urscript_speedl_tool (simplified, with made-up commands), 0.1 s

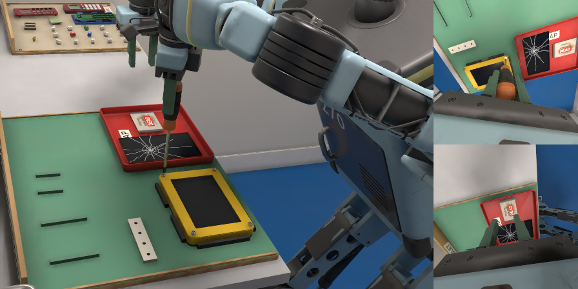R -100 545 1231, 2 100 2, 93 -2 36, 34. L -22 509 974, -1 100 0, 13 0 99, 29. Base. Camera 708, 7 52 85, 99 -13 0

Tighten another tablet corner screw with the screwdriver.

right: speedl(in_tool([0.000, 0.000, 0.000, 0.00, 0.00, 0.00]), a=5)
right: rq_move(176)
left: speedl(in_tool([0.009, -0.002, -0.004, -0.01, -0.06, -2.23]), a=5)
left: rq_move(255)
set_base([0.000, 0.000, 0.00])
